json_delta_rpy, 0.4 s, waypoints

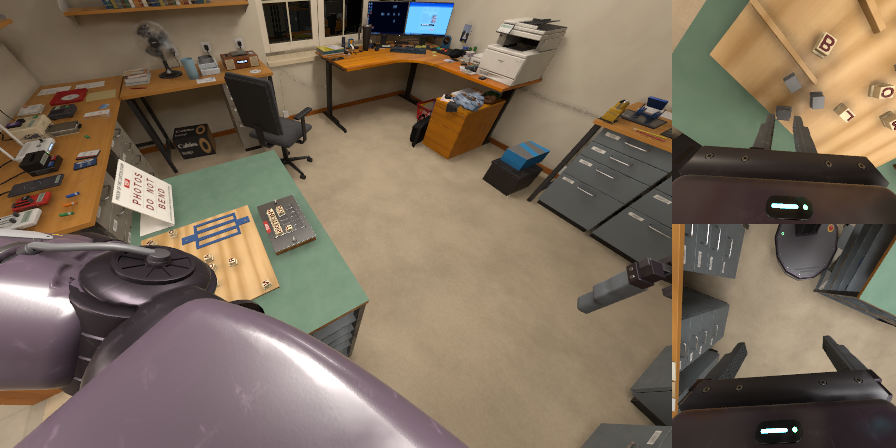R 387 -217 380, 0 0 -100, 0 100 0, 110. L 51 486 56, 0 0 -100, 96 28 0, 26. Base. Head 35 50. Camera 116 46 662, 52 37 -77, 57 -82 0

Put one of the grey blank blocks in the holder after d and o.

{"right": {"position": {"x": -0.4, "y": -0.2, "z": 0.2}, "rotation": {"roll": 0.1, "pitch": -0.1, "yaw": 0.0}}, "left": {"position": {"x": -0.9, "y": 0.9, "z": -25.2}, "rotation": {"roll": -0.1, "pitch": 0.2, "yaw": -0.9}}, "base": {"forward": -0.1, "left": 0.0, "turn_left": 0.0}, "head": {"pan": -0.1, "tilt": 0.0}}
